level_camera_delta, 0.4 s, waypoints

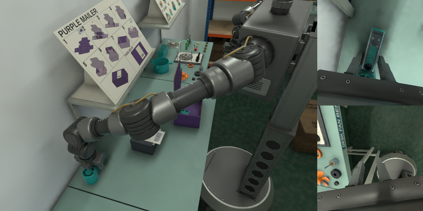R 427 765 1261, -21 97 9, 97 22 -8, 30. L -322 806 499, -6 97 23, 97 11 -23, 39. Base. Camera 841, -4 68 73, 100 5 0

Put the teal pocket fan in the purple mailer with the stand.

R500500500 L500505501500500500500 B500500500
